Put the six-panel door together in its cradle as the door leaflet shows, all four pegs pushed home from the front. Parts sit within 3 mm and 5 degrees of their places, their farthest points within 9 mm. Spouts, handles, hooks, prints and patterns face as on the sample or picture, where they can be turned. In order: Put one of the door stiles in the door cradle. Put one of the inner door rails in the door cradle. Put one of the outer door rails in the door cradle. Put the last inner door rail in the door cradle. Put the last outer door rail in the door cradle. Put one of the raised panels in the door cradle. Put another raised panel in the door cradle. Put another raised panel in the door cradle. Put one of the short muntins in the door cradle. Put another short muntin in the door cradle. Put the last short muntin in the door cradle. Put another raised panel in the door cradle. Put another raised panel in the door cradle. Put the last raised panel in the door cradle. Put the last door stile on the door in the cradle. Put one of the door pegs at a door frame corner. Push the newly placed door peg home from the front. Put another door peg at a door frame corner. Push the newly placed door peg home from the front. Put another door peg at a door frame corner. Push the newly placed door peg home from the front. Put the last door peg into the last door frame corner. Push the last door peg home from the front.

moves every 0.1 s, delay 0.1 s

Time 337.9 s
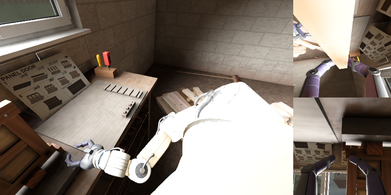C540 R428624315413535534464501407032t500476646i500524646e530599328 L394561304519570569407489536019t500517645i500481646e397513200 E446540

R535495550497500491500
R534495549497499491500
R535496550497499491500
R535497548496500491500
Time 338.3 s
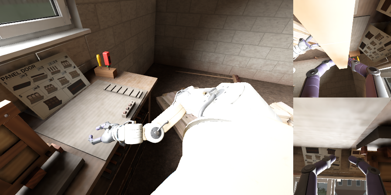C540 R443623337418548532464501407030t500476646i500523646e548580348 L393561304519570569407489536019t500517645i500481646e397513200 E446540

R536496550496500491500
R536496550496500490500
R535497549496499490500
R536497550496499490500
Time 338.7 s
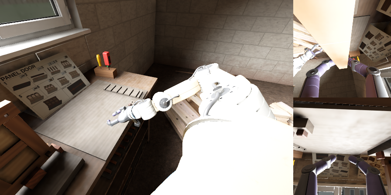C540 R458622358425559529465501407030t500476646i500523646e563559353 L393561304519570569407489536019t500517645i500481646e397513200 E446540

R534496548497500491500
R533496547497500491500
R531497545497500491500
R525500535498500493500
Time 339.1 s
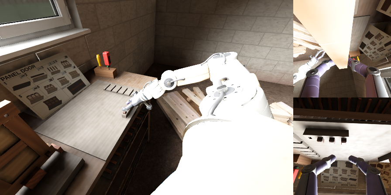C540 R473622381434571525465501406030t500476646i500523646e570549353 L393561304518570569407489536019t500517645i500481646e397513200 E446540

R519504526498500495500
R510508513499500497500
R503510503
R501507499
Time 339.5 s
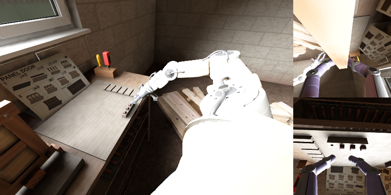C540 R481624393439576523465500406030t500476646i500523646e570548353 L393561304518570569407489536019t500517645i500481646e397513200 E446540

hold
hold
hold
R500498499
R499499499
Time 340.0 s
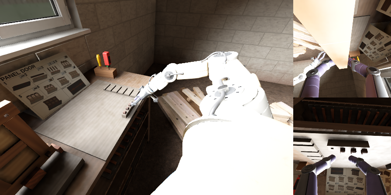C540 R482626393440576523465501406030t500476646i500523646e570549353 L393561304519570569407489536019t500517645i500481646e397513200 E446540

R496503500
R492508501500499500500
R488512502
R486515503
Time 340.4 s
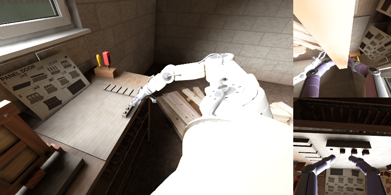C540 R479629394439576522466501406030t500476646i500523646e567551353 L393561304518570569407489536019t500517645i500481646e397513200 E446540

R489513503e483508504
R493509502e485506504
R495504500
Ri500505502
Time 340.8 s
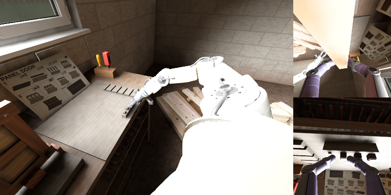C540 R475634396439576522466500406025t500476646i500518645e561555355 L393561304518570569407489536019t500517645i500481646e397513200 E446540

Ri500507502
Ri500509503
Rt500504500i500501502
Ri500500502
Rt500504500i500499501
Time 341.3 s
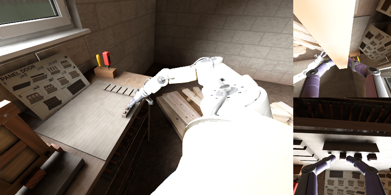C540 R474634396439576522466500406023t500477646i500517645e560555355 L393561304518570569407489536019t500517645i500481646e397513200 E446540

R499501497t500504500i500503501
Rt500504500
Rt500504500
Rt500504500
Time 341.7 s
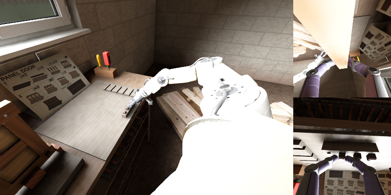C540 R474634396439576522466500406015t500483646i500514645e560555355 L393561304519570569407489536019t500517645i500481646e397513200 E446540

Rt500504499i500496499
Rt500516492i500477489
Rt500527485i500463477
Rt500530482i500460472
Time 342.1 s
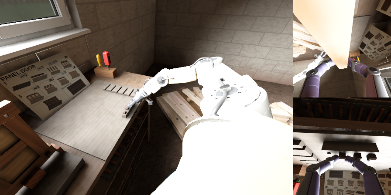C540 R474634395439576522466500406011t500485645i500513645e560555355 L393561304519570569407489536019t500517645i500481646e397513200 E446540

Rt500530482i500460472
Ri500460473
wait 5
E506500
E525499
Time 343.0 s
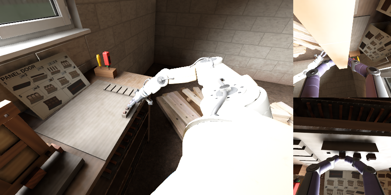C540 R474634395439576522466500406009t500486645i500512644e561555355 L393561304519570569407489536019t500517645i500481646e397513200 E446540

E553497
E585494
E614492
E636490
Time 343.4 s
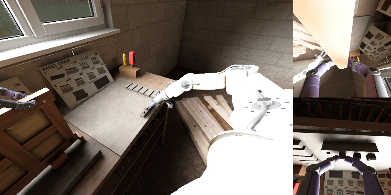C539 R516635397446576536444500417009t500486645i500512644e590555336 L415561328535570562419489558019t500517645i500481646e393513226 E460539

E650490
E655489
E652490
E639490
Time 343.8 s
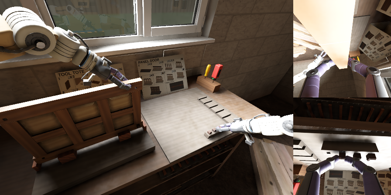C537 R613636354479576561406500467009t500486645i500512644e636556261 L492562359565570529470489595019t500517645i500481646e413514291 E497537

E617492
E589494
E554496
hold
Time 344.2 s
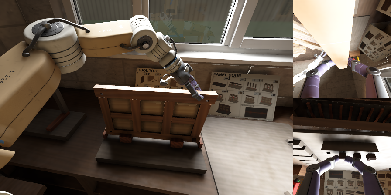C535 R657636290508576564401500513009t500486645i500512644e637557197 L551563349571570497515489598019t500517645i500481646e450515323 E523535

hold
hold
hold
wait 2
R499494499
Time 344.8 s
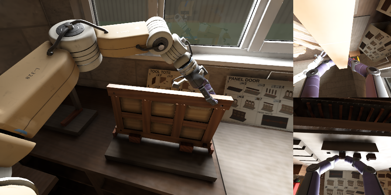C534 R662637275514576563402500522009t500486645i500512644e633557184 L562563344571570490524489596019t500517645i500481646e459515327 E529534

R499486499
R498473500t500527485i500462475
R495464501501499499500t500521489i500469482
R485462505504495494500t500515493i500476489
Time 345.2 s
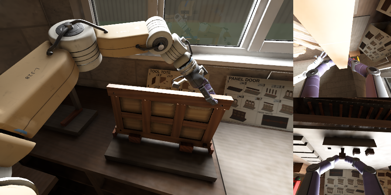C534 R662631275515576563402500522009t500487645i500512644e633555182 L562563344571570490524489596019t500517645i500481646e459515327 E529534

R473466509507491489500t500512495i500481492
R461470514510487484500t500514494i500478490 L498498499
R453473518513483480500t500518492i500473486
R448473520514481478500t500521490i500469483
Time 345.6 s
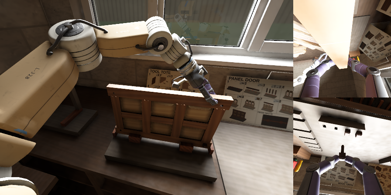C534 R652617279517568572402514511010t500486645i500513645e632550176 L562563344571570490524489596019t500517645i500481646e459515327 E529534

R449473520514482478500t500524487i500466479
R449473520515482478500t500527485i500463475
R450473520515482479500t500530482i500459471
R450474520514482479500
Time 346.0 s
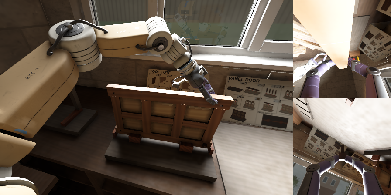C534 R630605289514545588412546490009t500486645i500512645e631552174 L562563344571570490524489596019t500517645i500481646e459515327 E529534

R450474520514482478500t500529483
R451473521515482478500e501518521
R449472521515481478500
R449472521514481477500t500527485i500462474
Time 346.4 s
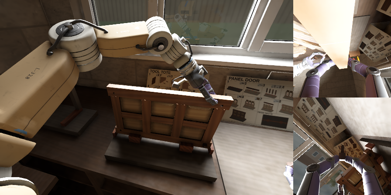C534 R608593298500523597435574482009t500487645i500512645e632559181 L562563344571570490524489596019t500517645i500481646e459515327 E529534

R451473521514482478500t500522489i500468481
R451473521515482478500t500519491i500472484
R452474520514482478500t500522489i500468481
R453474520513482479500t500525487i500464477
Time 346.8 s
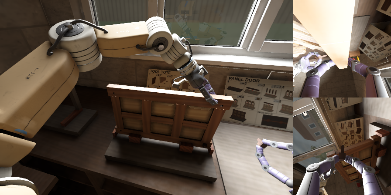C534 R586581307478506597468594487009t500486645i500512645e631566192 L562563344571570490524489596019t500517645i500481646e459515327 E529534

R458476521512484481500t500528484i500461473e498499537
R470481525509488486500t500529483i500459471e497496537
R483487528505492491500
R493492524503496495500
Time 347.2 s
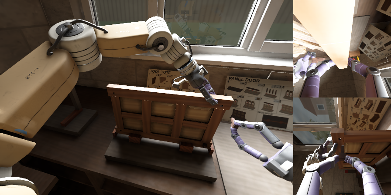C535 R569571317457499590497600500009t500486645i500512645e630567207 L562563344571570490524489596019t500517645i500481646e459515327 E529534

R500496515
R501498507t500527485i500462474
Rt500521489i500469481
Rt500515493i500476488
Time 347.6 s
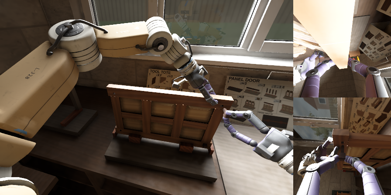C535 R567570325453498588501600503009t500486645i500512645e629567214 L562563344571570490524489596019t500517645i500481646e459515327 E529534

Rt500512495i500480491
hold
R499499501500499499500
R498499503501499498500
R498499505502499498500
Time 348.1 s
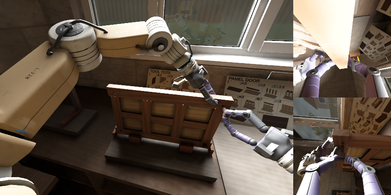C535 R567570326453498588502600503010t500485645i500512645e629566215 L562563344571570490524489596019t500517645i500481646e459515327 E529534

R499499505501499499500
R499499504
R499498504
R500498505
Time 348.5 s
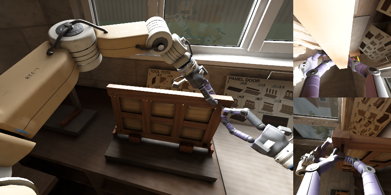C535 R567570328451498587503600504010t500485645i500512645e628567217 L562563344571570490524489596019t500517645i500481646e459515327 E529534

R501498505
R501498505t500517492i500476487
R500498504t500520490i500472484
Rt500523488i500468480
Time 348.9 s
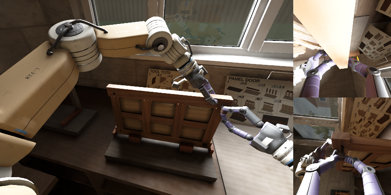C535 R568570330451498587503600504010t500486645i500512645e627566218 L562563344571570491524489597019t500518645i500482645e459515327 E529534

Rt500526486i500465477 Lt500475488i500537478
Rt500528484i500461473
Rt500529483i500460471
Lt500476489i500537479
R500498504
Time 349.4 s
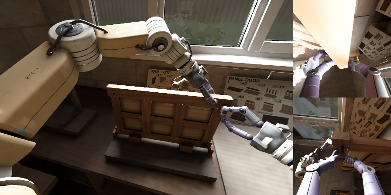C535 R568570330451498587503600504009t500486645i500512644e627566218 L562563344571570491523489597019t500518645i500482645e459515327 E529534

R501499508501501500500
R502498510 L498499495
R503498512 L498499492t500475489i500533481
R503498511 L498499490i500529483
